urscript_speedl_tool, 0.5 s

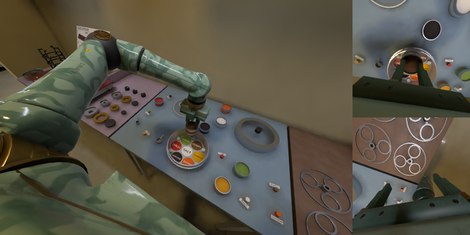R 488 378 -36, 0 100 -1, 9 -1 -100, 110. L 73 428 352, -1 100 1, 87 2 -50, 32. Base. Camera 557, 0 73 68, 100 0 0

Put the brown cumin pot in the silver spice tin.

speedl(in_tool([0.000, 0.000, 0.000, 0.00, 0.00, 0.00]), a=5) # right
rq_move(0) # right
speedl(in_tool([-0.020, 0.083, 0.018, 0.00, 0.00, 0.00]), a=5) # left
rq_move(175) # left
set_base([0.000, 0.000, 0.000])
